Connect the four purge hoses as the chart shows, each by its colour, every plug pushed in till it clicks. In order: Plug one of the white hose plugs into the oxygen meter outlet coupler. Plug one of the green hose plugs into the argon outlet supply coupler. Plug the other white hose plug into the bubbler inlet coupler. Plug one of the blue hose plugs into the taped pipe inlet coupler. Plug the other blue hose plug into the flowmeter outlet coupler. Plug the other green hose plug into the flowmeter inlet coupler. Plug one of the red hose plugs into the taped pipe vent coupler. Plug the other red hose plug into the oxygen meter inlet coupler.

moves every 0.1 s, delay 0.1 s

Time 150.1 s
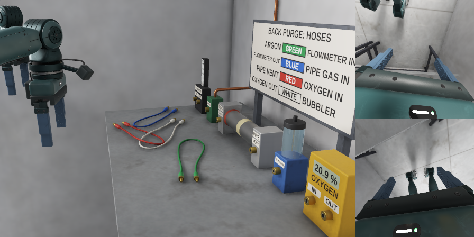C517 R434564422500600501511501401110e401523356 L377559503499600500489500599110e311518533

hold
R500498500 L500498500
R500494500e500494500 L500494500e500494500
R500488500e500487500 L500488500e500487500
R500482500e500481500 L500482500e500482500
R500477500e500479500 L500478500e500479499
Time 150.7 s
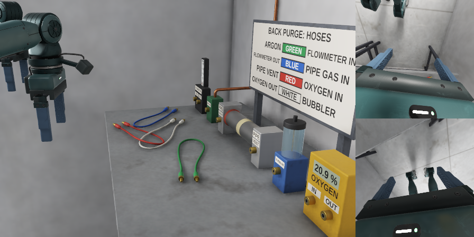C517 R434561422500600501511501401110e401520356 L377555503499600500489500599110e311515533

R500474500e499477501 L500474500e500477499
R500475500e499478501 L500475500e500477499
R500479500e500480500 L500479500e500479500
R500481500e501480500 L500481500e500480500
R500481500e500480500 L500480500e500480500
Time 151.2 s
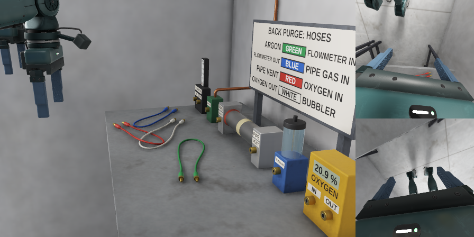C517 R434548422500600501511501401110e401509357 L377542503499600500489500599110e311504533

R500481500e500480500 L500480500e500480500
R500480500e500480500 L500480500e500480500
R500479500e500480500 L500480500e500480500
R500480500e500480500 L500480500e500480500
R500480500e500480500 L500480500e500480500
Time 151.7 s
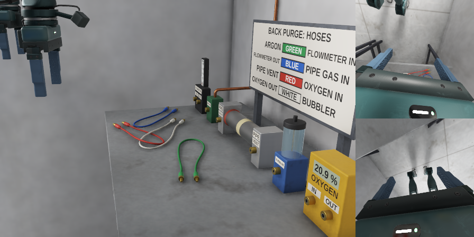C517 R434537422500600501511501401110e401498357 L377531503499600500489500599110e311493533

R500481500e500480500 L500481500e500480500
R500481500e500480500 L500481500e500480500
R500481500e500480500 L500480500e500480500
R500480500e500480500 L500480500e500480500
R500482500e501481499 L500483500e500481501
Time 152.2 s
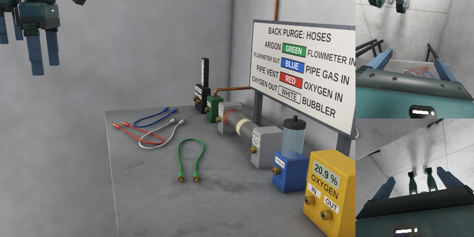C517 R434526422500600501511501401110e401487357 L377521503499600500489500599110e311482533

R500487500e502483498 L500488500e500484502
R500494500 L500494500
hold
R500500500
hold
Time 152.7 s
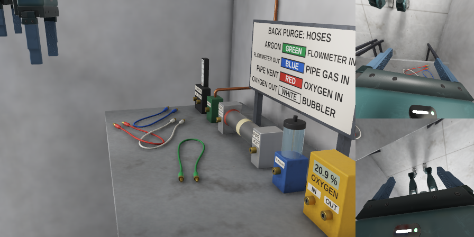C517 R434522422500600501511501401110e401481356 L377517503499600500489500599110e311476533

hold
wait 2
L502500502501499499500
L505500504502498497500
L508500506502497495500
L510500509503497493500e495500500
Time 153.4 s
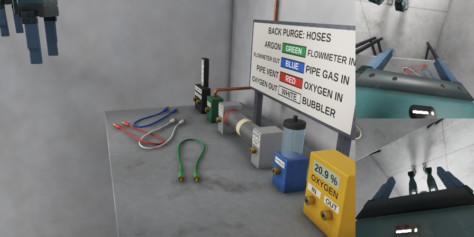C517 R434522422500600501511501401110e401481356 L379516504502600502487498599110e311476533

L513500512505496490500e493499499
L516499514506495488500e492499498
L519497517506494487500e492500498
L520495520507494485500e491501499
L522492522509495483500e490501499
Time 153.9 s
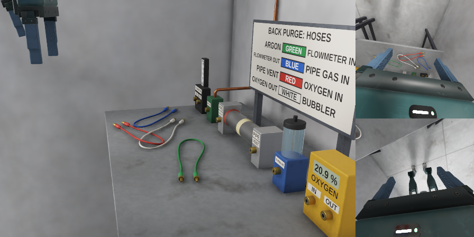C517 R434522422500600501511501401110e401481356 L387516512521597513478492597110e307476533

L523489524509495481500e489501498
L524485526510495479500e487502498
L523480527511496478500e486503498
L522476526511497477500e485503498
L521472525512499476500e484504498
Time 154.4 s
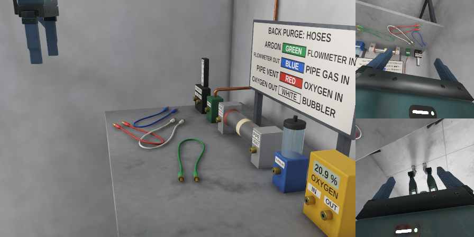C517 R434522422500600501511501401110e401481356 L399508525553579532465485593110e301477532

L519468523513501476500e483505497
L516465520514502476500e483507498
L512462516515504475500e482508497
L509462510515507476500e481509497
L505462504516509478500e481511498
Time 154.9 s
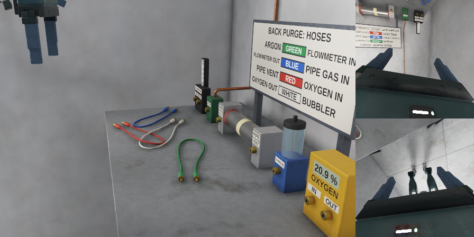C517 R434522422500600501511501401110e401481356 L408490536581538544461478590110e292479530

L502464497517511480500e481512498
L499468491517514481500e481513497
L496475484518515484500e482514497
L495481479519516487500e485514498
L495490475520518491500e487513498
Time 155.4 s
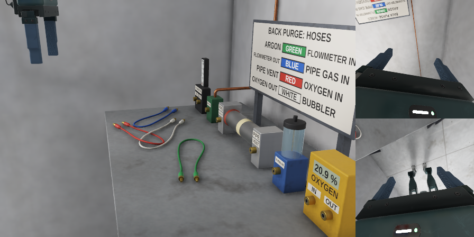C517 R434522422500600501511501401110e401481356 L408474531596496527473461588110e282486529

L496500474520518495500e490512499
L497510474521517499500e493510500
L497520474521517503500e494508500
L496530477522517507500e494507499
L494540481522515510500e495506499
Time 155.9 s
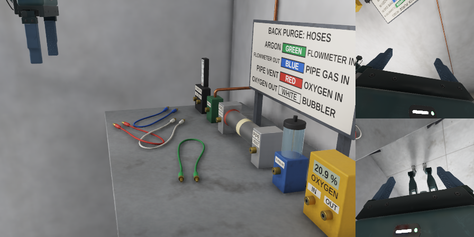C517 R434522422500600501511501401110e401481356 L406478517599490490500431572110e277492528

L491547485521514513500e495507499
L488554490521513517500e495506499
L486560497521511519500e496506499
L483562503520509520500e496505499
L478564509519507522500e496504498
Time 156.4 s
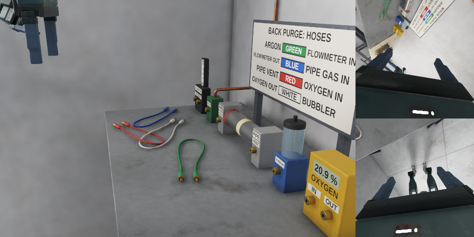C517 R434522422500600501511501401110e401481356 L400506511592526469536414537110e275495527

L475563516519505523500e496505499
L472560522519503524500e497506500
L469557527518501524500e496505499
L466552531517499524500e497505499
L464547533517497523500e498506499
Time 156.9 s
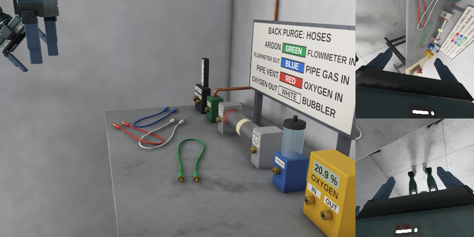C517 R434522422500600501511501401110e401481356 L385538522569570480572431506110e272499527

L464541535517496522500e499506500
L463535535516495521500e497504499
L464528534515494520500e498504500
L465523533514494519500e500504501
L467518531513494517500e498504500
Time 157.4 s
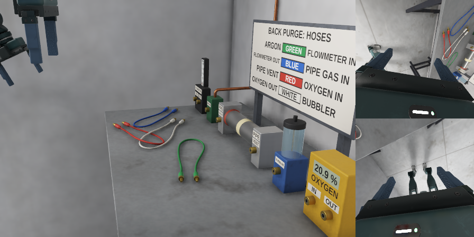C517 R434522422500600501511501401110e401481356 L366558540536593508593464498110e270502526

L468513528513493515500e498504499
L470509525512493514500e499504500
L474506522510494512500e498503500
L477504520509495510500e500503500
L480503517509495509500e499502500
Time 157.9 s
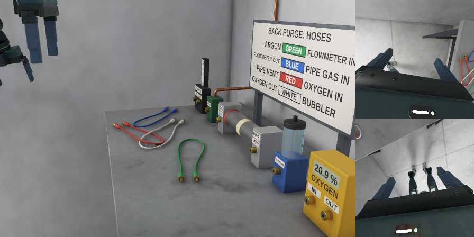C517 R434522422500600501511501401110e401481356 L349564554510595530599489504110e270504526

L483501514507495508500e500502501
L486500511506496506500e499502500
L490500508505497504500e500501500
L493500505503499503500e500501500
hold
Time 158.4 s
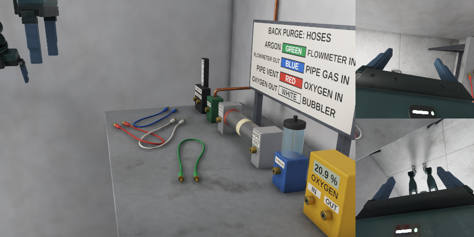C517 R434522422500600501511501401110e401481356 L342564560496591541599499511110e269505526

L499500501
hold
L500500500500499500500
hold
B501500499
B507500494
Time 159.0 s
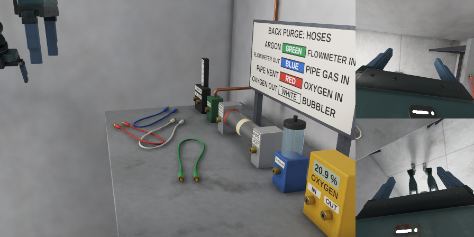C517 R434522422500600501511501401110e401481356 L341564560495591542599500511110e269506526

B517499486
B529499478
B540498470
B549497463
B555497457
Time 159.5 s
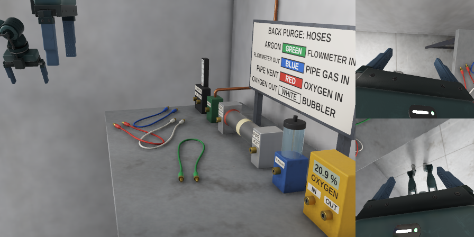C517 R449522414500600501503501400110e409481352 L366564559499591542600500504110e288506529

B561496452
B565495449
B567495447
B567495447
B565496449
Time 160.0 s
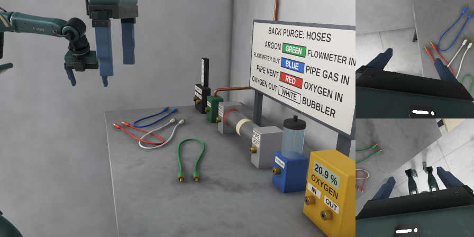C517 R481522389500600501485501401110e430481335 L427564546506591542599500485110e342506532

B562496451
B556496455
B549497461
B540498468
B531498476
